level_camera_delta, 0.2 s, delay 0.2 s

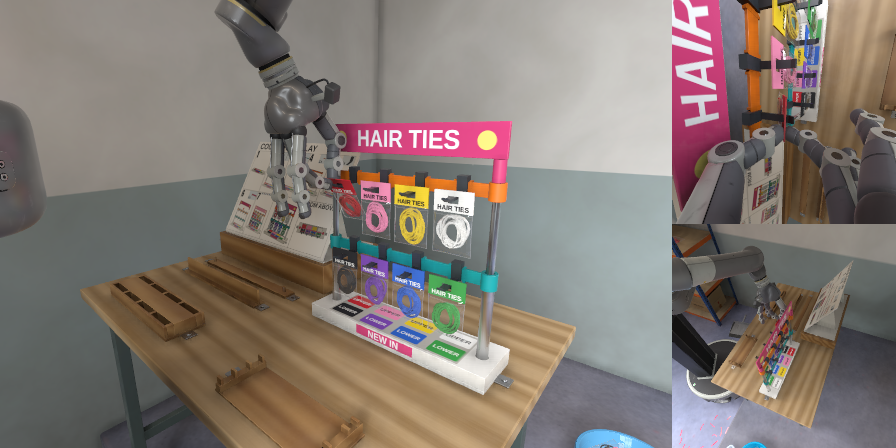R -16 88 675, 38 90 22, -63 43 -64, 0, tips 0 -11 175, 30 95 176, 0 9 177, -30 96 176. Base. Camera 375, 0 25 97, 100 1 0

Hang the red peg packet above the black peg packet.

R508501510515499486500t500510495i500500500m500485492r500500500 B500500500
